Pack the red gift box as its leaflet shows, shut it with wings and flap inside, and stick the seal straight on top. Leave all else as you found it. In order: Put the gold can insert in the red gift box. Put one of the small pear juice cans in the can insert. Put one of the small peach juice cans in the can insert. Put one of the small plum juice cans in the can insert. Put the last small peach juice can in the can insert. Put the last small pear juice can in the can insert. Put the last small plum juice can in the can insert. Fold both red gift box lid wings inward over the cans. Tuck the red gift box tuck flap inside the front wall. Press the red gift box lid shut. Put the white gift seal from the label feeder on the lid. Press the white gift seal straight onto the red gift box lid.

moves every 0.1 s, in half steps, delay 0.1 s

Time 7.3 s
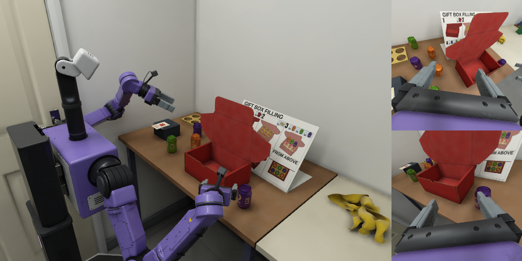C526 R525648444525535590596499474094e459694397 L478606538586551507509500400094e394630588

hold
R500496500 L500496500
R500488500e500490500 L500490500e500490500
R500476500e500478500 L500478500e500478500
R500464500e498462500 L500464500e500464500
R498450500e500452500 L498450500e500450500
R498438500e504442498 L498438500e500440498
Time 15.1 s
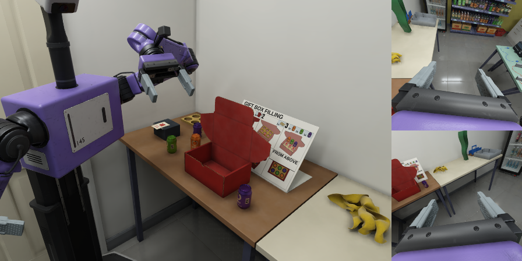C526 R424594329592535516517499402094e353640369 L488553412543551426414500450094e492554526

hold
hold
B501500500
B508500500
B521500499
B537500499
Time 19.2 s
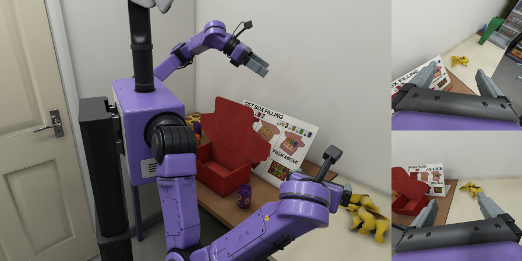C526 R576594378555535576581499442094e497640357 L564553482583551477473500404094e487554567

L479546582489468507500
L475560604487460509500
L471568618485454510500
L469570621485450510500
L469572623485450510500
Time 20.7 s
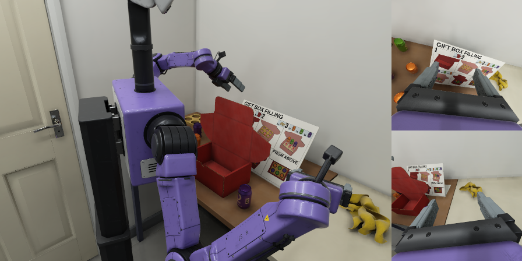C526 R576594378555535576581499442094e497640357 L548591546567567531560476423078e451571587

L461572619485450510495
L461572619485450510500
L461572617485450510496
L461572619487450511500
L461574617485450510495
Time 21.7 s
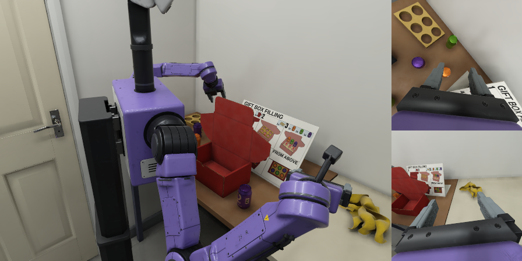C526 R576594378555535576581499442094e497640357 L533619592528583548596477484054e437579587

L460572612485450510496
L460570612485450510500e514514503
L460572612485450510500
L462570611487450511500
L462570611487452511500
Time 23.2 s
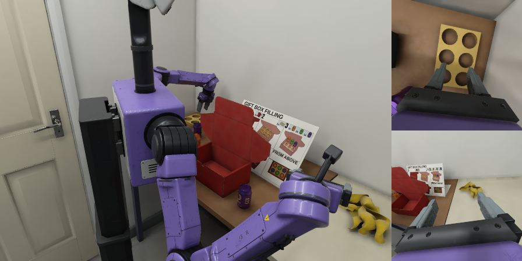C526 R576594378555535576581499441094e498641357 L515654646478594526576500565050e458585587

hold
hold
L495524508
L489550513e508528497
L484578520
L479590524
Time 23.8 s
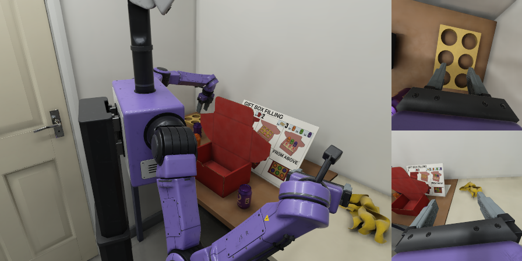C526 R576594378555535576581499441094e497640357 L514658647478594526576500565050e459589586

L482586522
L484574516
L491558511
L493546507
L496532504
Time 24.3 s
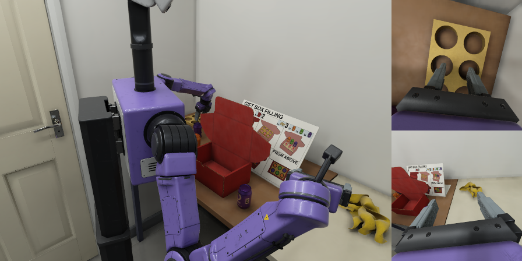C526 R576594378555535576581499441094e497640357 L511673651478594526576500565050e463595584

L498520504500500500460
L498510502500500500460
L500504500500500500464
hold
L500502500
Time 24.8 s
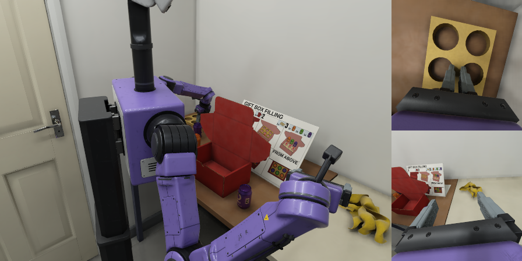C526 R576594378555535576581499442094e497640357 L510676652478594526576500565014e465597583

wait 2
L500474500
L500444496
L499406488
L499382474
L503378448
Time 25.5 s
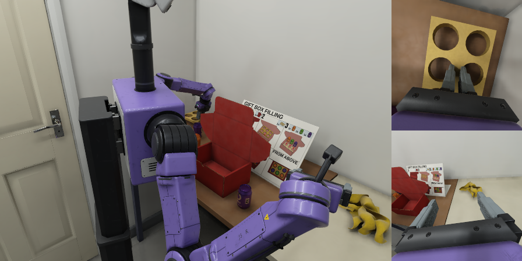C526 R576594378555535576581499442094e497640357 L510665650478594526576499565014e459591586

L512386425
L526408402
L540428388
L549446377
L556458369
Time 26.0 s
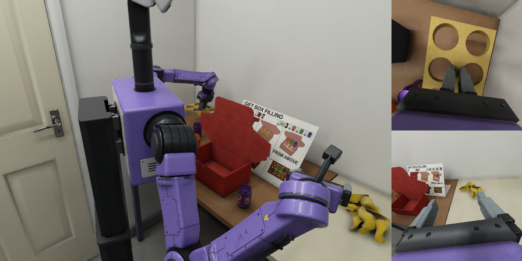C526 R576594378555535576581499441094e497640357 L516647633479594527576499565014e450583588

L556464367
L556468367e528496499
L556468369
L553470375
L546472392
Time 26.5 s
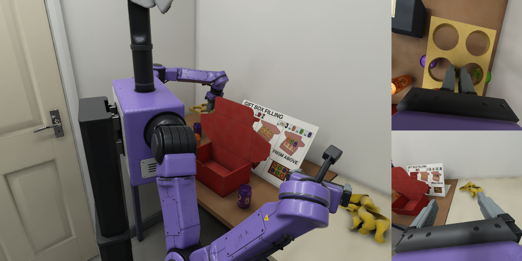C526 R576594378555535576581499441094e497640357 L526641607478594527576499565014e455581587

L535478415
L522486446
L511494471
hold
hold
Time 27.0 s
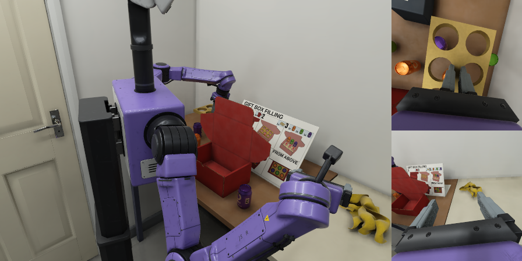C526 R576594378555535576581499441094e497640357 L531638596478594526576500565014e459580586

hold
hold
B496500502
B484500507
B467500514
B455499520
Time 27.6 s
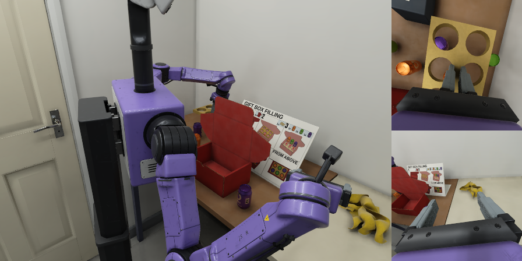C526 R575595379554535577582499443094e493640356 L527639596477594526575501566014e451580584

B450499522
R490496497 L492494499 B454499520
B465500514
L512504503 B482500508
hold
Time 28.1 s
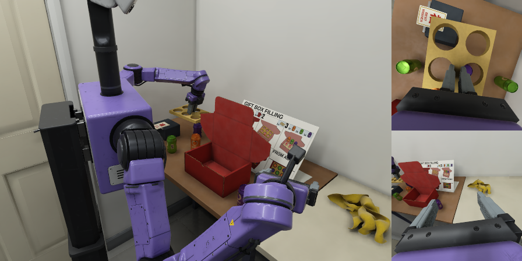C526 R556593377549534580585498448094e480640351 L494637592477594524571499570014e424580576

hold
hold
hold
hold
hold
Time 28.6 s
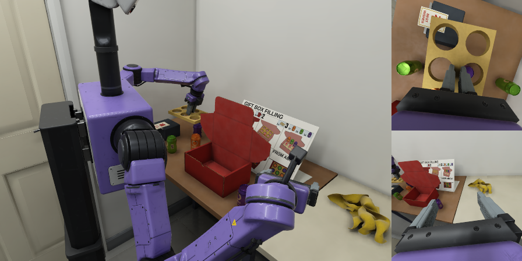C526 R558594378549535580586499448094e481640351 L495638592476594524571500571014e425580577

hold
hold
R500500500
hold
hold
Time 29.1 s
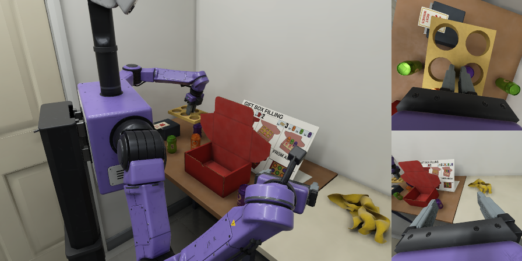C526 R558594378549535580586499448094e481640351 L495638592476594524571500571014e425580577

hold
hold
L480502478
L459502451500502500500
L432504422
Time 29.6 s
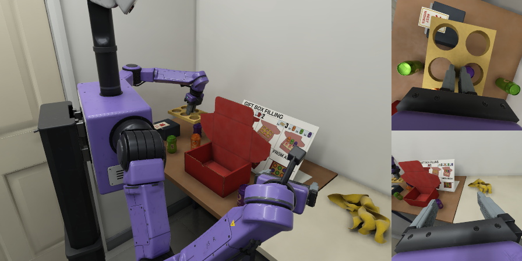C526 R558594378549535580585499448094e481640351 L495638592476594524571500571014e424580577

L414506402500504500500
L405508389
L410508382498504502500
L433508374498504502500
L464510367498504502500
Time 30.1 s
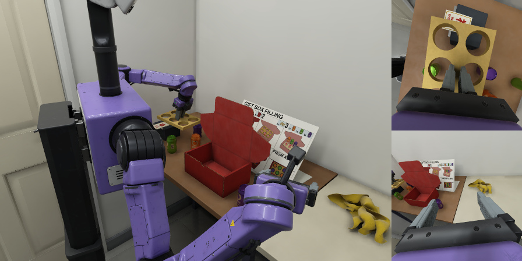C526 R557594378549535580586499448094e481640351 L478639572477594526573499569014e409581577

L508510368
L548512370500504502500
Re500500500 L579510378e640510493
L595510381
L603510382498502500500
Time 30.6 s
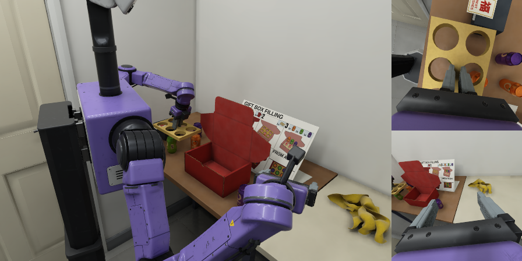C526 R558594378549535580585499448094e481640351 L483641547477594526574500567014e427582576

L605510382
L603510380498504498500
L603510380
L601510378
L601510378
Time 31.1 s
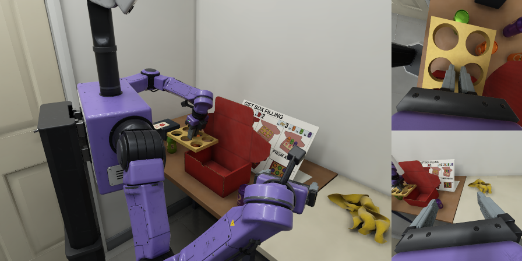C526 R558594378549535580585499448094e481640351 L502643525477594526576500566014e456585565

L601508382498502500500
L598508390498504498500
L588506409
L572506429500502498500
L547504457
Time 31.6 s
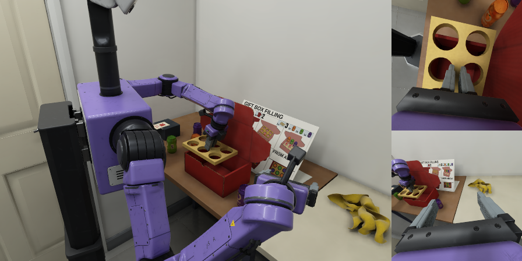C526 R558594378549535580585499448094e481640351 L519645505477594526576501564014e472586550

hold
hold
L504500498
hold
hold
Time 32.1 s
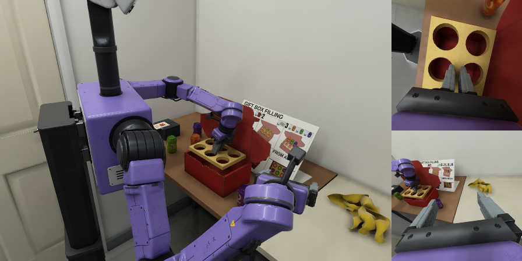C526 R558594378549535580585499448094e481640351 L525645500478594526577500564014e477586543

L504522502
L506546505
L505576507
L505594507
L504604502
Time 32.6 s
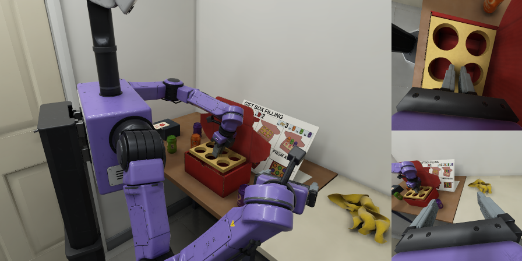C526 R558594378549535580585499448094e481640351 L526653501478594526577500564014e477592542

L502604502
L500590500
L500574500
L500558500
L500546500
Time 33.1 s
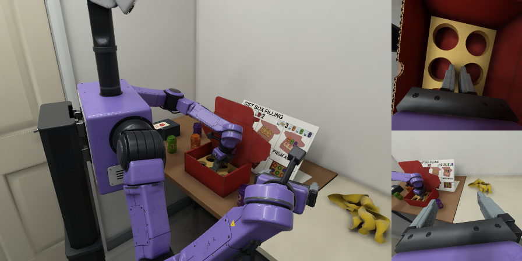C526 R558594378549535580585499448094e481640351 L527671501477594526577500564014e476602539

L500530500
L500518500500500500522
hold
hold
hold
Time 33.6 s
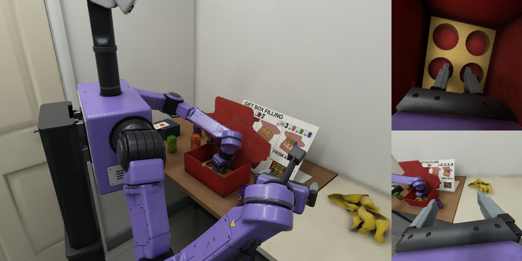C526 R558594378549535580585499448094e481640351 L527676501478594526577500564036e476604538

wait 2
L498470500
L498438502
L495400506500502498500
L487378511
L471370525500506500500
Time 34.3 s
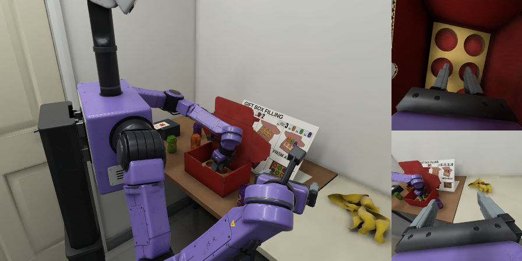C526 R558594378549535580586499448094e481640351 L527669501478594526577500564036e476600540

L453374545502510502500
L435388565504516502500
L423404580506520503500
L414420593506522503500
L411430601508524503500
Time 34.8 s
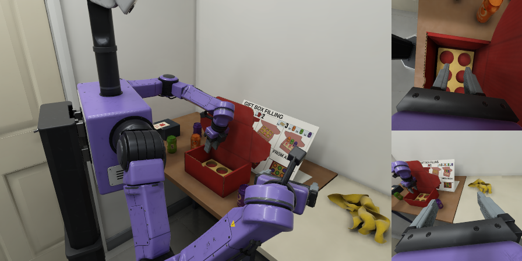C526 R558594378549535580586499448094e481640351 L517644511482594530582498557036e467583556

L410440609508524503500
L413448615508526501500
L419456622508528503500
L428460629510530503504
L443466637510532503500
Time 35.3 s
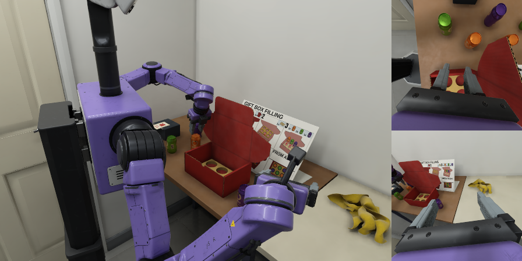C526 R558594378549535580586499448094e481640351 L500633533488592537591496541036e444573571

L463472643510534501507
L488480648510536501500
L512490648512538501507
L537500647512540501500e443516510
L555510643514542501507
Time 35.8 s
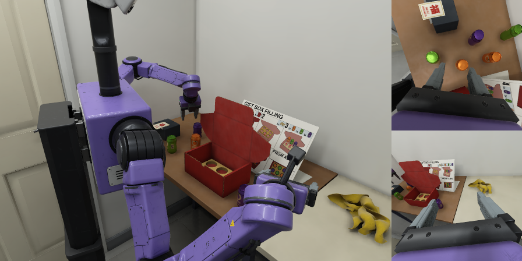C526 R557594378549535580586499448094e481640351 L496628561497590544598494519054e424572576

L572522636514546501500
L581532629514548499508
L588540620514550499500
L591546612514550497507
L593550606516552498500
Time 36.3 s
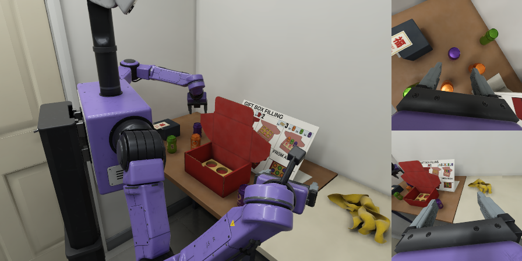C526 R558594378549535580585499448094e481640351 L511633586511586550599495488076e424576576

L593552604514552497500
L593554604514552497500
L593554604514552497500
L592554602514552497500
L588550598514550497503
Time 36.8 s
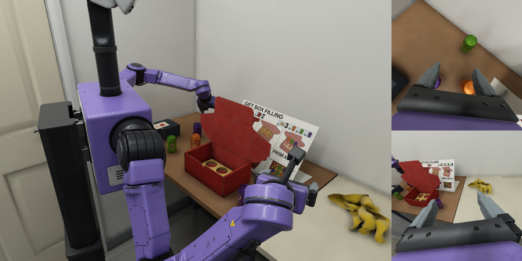C526 R558594378549535580585499448094e481640351 L529643606528581551589497455076e433581575

L576544582512542497500
L560534565510532497500
L538522540508520499500
hold
L507504509
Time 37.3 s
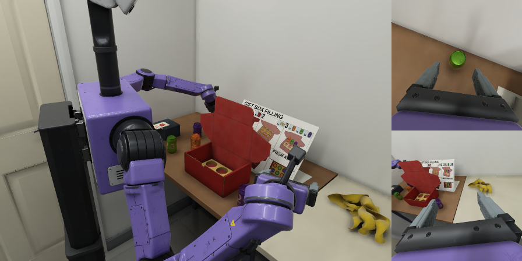C526 R558594378549535580585499448094e481640351 L541650619540578548577500436079e440585573

L502502504502502498500
L500500502
hold
hold
hold
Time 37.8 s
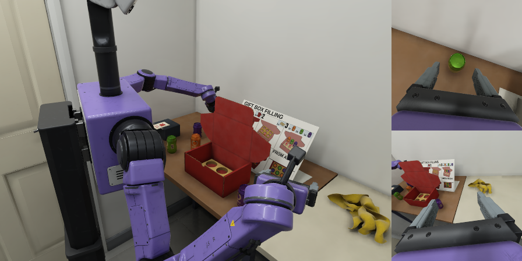C526 R558594378549535580585499448094e481640351 L542651620542577548576500434079e441586572

L509518511
L518534522
L525550531
L529552531
L527550529
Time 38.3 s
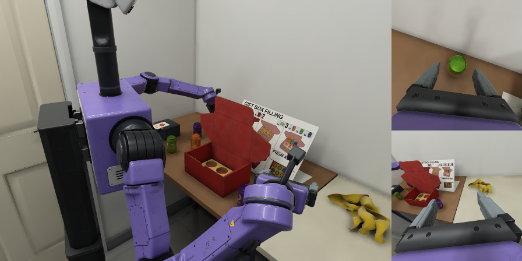C526 R558594378549535580585499448094e481640351 L545657624542577548576500434079e447590569

L522542524
L514528518500500500500
L509516511500500500460
L505508507500500500460
L504504502500500500460
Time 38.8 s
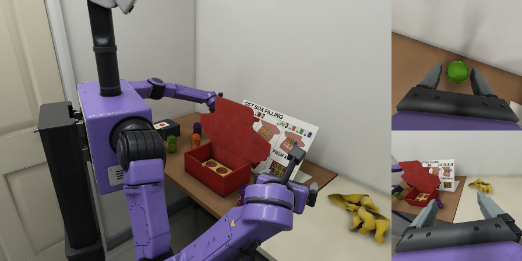C526 R558594378549535580585499448094e481640351 L548663627541577548576500435052e454595565

L502504502500500500490
L502504502500500500490
L502504502500500500490
hold
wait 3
L500476500
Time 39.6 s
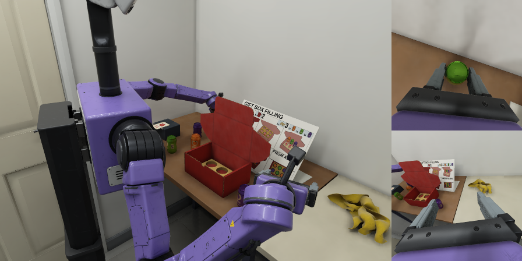C526 R557594378549535580585499448094e481640351 L548663627541577548576500434052e455595564

L500452498
L505436488
L509440475
L517458456
L526476440
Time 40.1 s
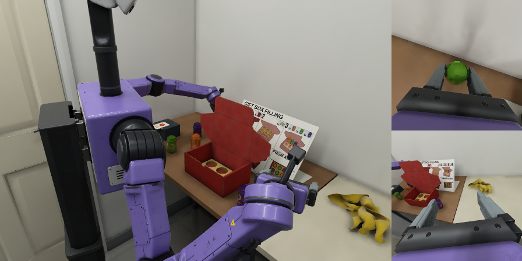C526 R557594378549535580585499448094e481640351 L550654625541577548576500434052e452590567

L531490435e506496497
L531498439e509498493
L521498456
L511498473
hold
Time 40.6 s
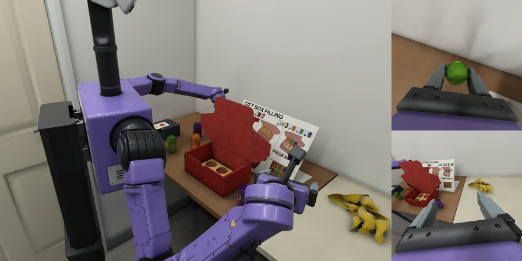C526 R558594378549535580585499448094e481640351 L555653614541577548576500434052e454589566

hold
hold
B499500500
B490500502
B475500504
B461500508
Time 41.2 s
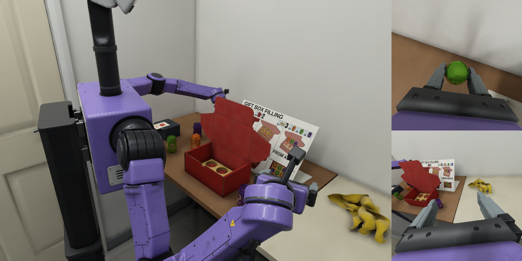C526 R557595378549535580586499448094e477640349 L553654613541578548576501434052e450589564

B454499511
B456499511
B467500507
B485500502
hold
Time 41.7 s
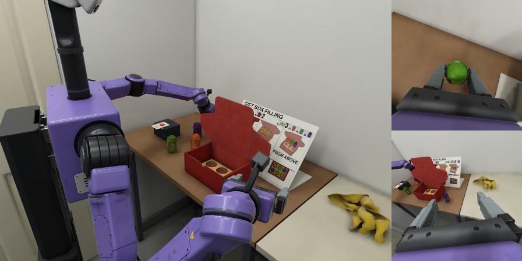C526 R537593371547534581587498450094e463640343 L528651607541577549577500437052e429589557

hold
hold
hold
hold
hold
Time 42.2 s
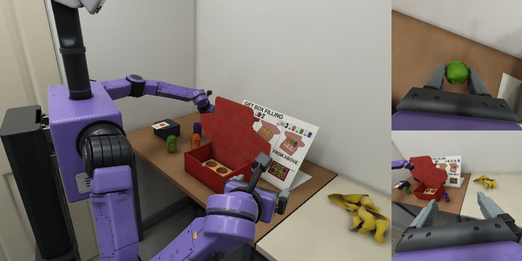C526 R540594373547535581587499451094e463640343 L530653608540578549577500437052e430589557

hold
hold
hold
hold
hold
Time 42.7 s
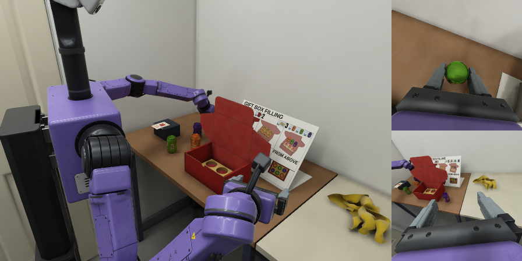C526 R539594372547535581587499451094e463640343 L530653608540577549577500437052e430589557

hold
hold
L494474483500502500500
L485446466500504500500
L470418443500506500500
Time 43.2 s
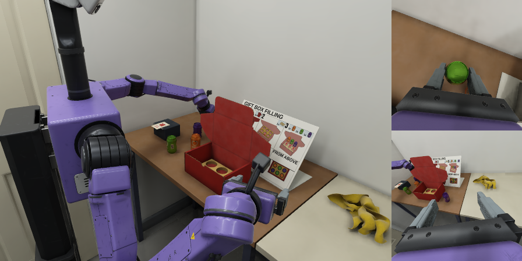C526 R539594372547535581587499451094e463640343 L530652607540577549577500436052e428587558

L456406423500508500500
L439410409
L426420400500506500500
L413438392500506500500
L408454386498506500500
